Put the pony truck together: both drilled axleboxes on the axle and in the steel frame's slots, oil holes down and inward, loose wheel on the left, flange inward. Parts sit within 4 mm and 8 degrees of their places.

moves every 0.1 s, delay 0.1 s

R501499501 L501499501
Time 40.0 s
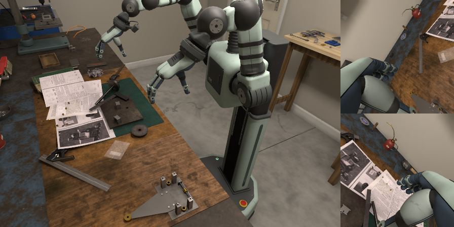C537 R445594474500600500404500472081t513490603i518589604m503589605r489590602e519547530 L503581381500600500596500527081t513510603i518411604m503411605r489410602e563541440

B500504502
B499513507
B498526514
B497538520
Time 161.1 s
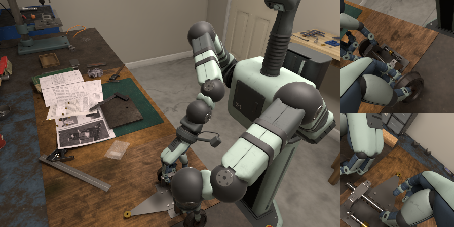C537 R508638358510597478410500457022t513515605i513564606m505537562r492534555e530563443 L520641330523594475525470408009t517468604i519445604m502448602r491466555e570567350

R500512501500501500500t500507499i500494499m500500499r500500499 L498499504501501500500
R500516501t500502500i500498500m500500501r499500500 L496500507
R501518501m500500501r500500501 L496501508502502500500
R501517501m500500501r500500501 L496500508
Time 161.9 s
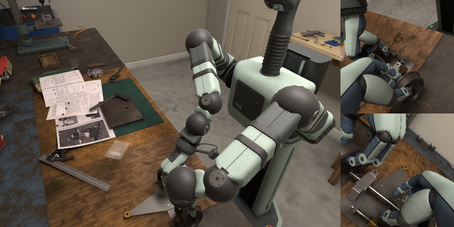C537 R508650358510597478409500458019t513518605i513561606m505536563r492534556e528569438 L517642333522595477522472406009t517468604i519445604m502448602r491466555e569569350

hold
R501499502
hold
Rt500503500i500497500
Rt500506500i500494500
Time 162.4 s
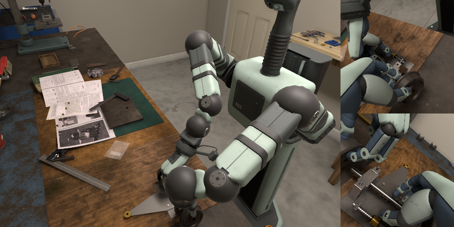C537 R508651358510597478409500458019t513518605i513561606m505536563r492534556e528569438 L517642333522595477522472406009t517468604i519445604m502448602r491466555e569569350

hold
Rt500505500i500494500
Rt500505500i500494500
Rt500504500i500494500
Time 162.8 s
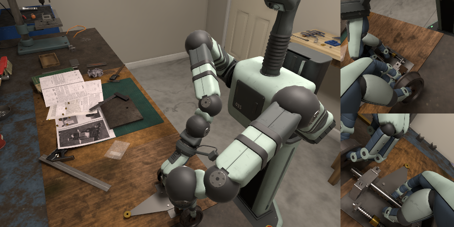C537 R508651358510597478409500458008t513524605i513554606m505536563r492534556e528569438 L517642333522595477522473406009t517468604i519445604m502448602r491466555e569569350

Rt500505500i500493500
Rt500505500
Rt500505500i500499499
Rt499505500
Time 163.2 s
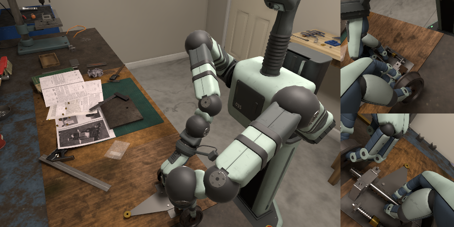C537 R508651358510597478409500458001t513529605i513550606m505536563r492534556e528569438 L517642333522595477522473406009t517468604i519445604m502448602r491466555e569569350

Rt500506498i501490497m500500499r500500499
Rt502516493i504478492m500500498r500500498
Rt503525487i506469485m500500497r500500497
Rt504528485i507467482m500500497
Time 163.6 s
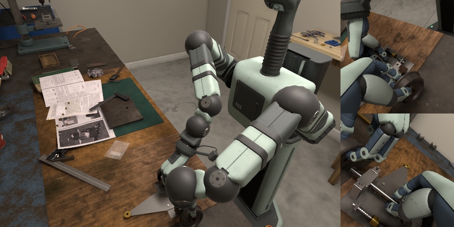C537 R508651358510597478409500458000t513532604i513549606m505537562r492534555e528569438 L517642333522595477522473406009t517468604i519445604m502448602r491466555e569569350

Ri507469483m500500497r500500498
Rm500500497r500500498
Rr500500498
R501497502m500500497r500500498
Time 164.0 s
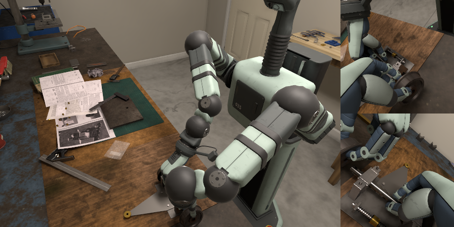C537 R508651358510597478409500458000t513533604i513547606m505537558r492534552e528569438 L517642333522595477522472406009t517468604i519445604m502448602r491466555e569568350

R501496502
R501495502m500500497r500500498
R501494502
R501494501
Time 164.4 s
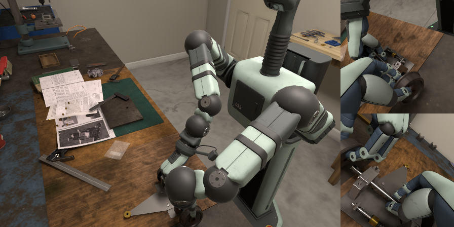C537 R508651358510597479409500458000t513533604i513547606m505537555r492534550e528569439 L517642333522595477522473406009t517468604i519445604m502448602r491466555e569568350

Rm500501498r500501498
hold
hold
hold
Rr500501499 L500498505500500499500
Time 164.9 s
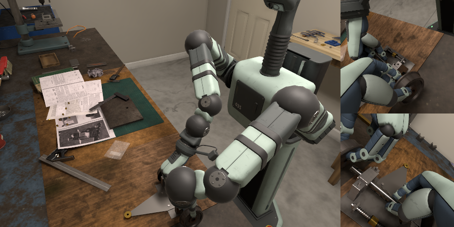C537 R508651358510597479409500458000t513532604i513547606m505538553r492535548e528568439 L517642333522595477522473406009t517468604i519445604m502448602r491466555e569568350

L499498508500499498500
L499498509500499497500
L499498509500499497500
L499498508500499498500
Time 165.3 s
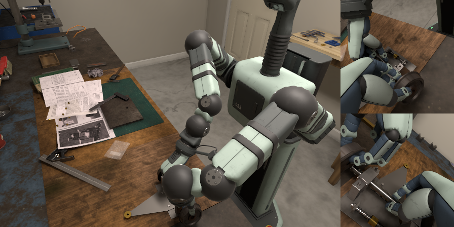C537 R508650358510597478409500458000t513532604i513547606m505538553r492536547e528568439 L517642335526594478522472407009t517468604i519445604m502448602r491466555e568569350

L500498507
L500498507
L500497506
L501497507498502505500
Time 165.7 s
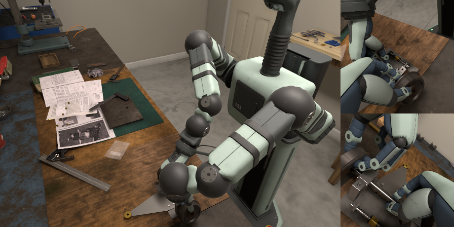C537 R508650358510597479409500458000t513532604i513547606m505538553r492536547e528568439 L516642337527594478523472407009t517468604i519445604m502448602r491466555e568569351

Rt505528485i506471483 L503498507495503510500
L504498507494504513500
L505499506494504513500
L505500506494504513500
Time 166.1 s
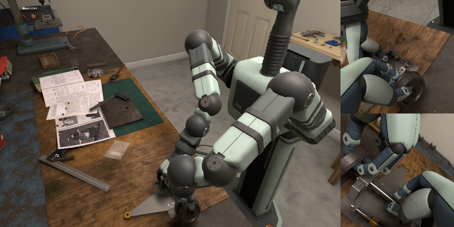C537 R508650358510597479409500458000t512532604i514547606m505538553r492536547e528568439 L516642338516595472523469408009t518468604i519445604m502449602r491466555e568563358

L505501505496503511500
L502501503502501505500
L500501500508499498500
L498500498514499495500
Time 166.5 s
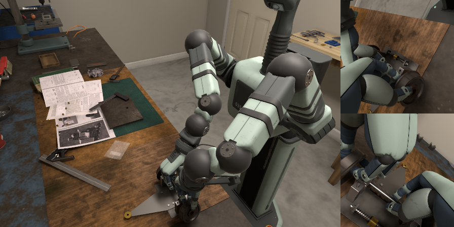C537 R507650358510597478409500458000t512532604i514546605m505538553r492536547e528568439 L517643339502595469524469408009t519468604i519445604m502449602r491466555e570559361

L498500497517499495500
L500499497516499497500
Rt506529485i506472484 L501499498513499499500
L501498501508500504500
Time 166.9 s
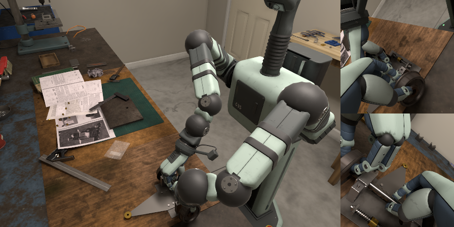C537 R508650358510597479409500458000t512532604i514546605m505538553r492536547e528568439 L517643337509599490524489404008t519468604i519445604m502449602r491466555e574569344

L502498503504501508500
R502496502 L501497506
L500498506
L500499505500500501500
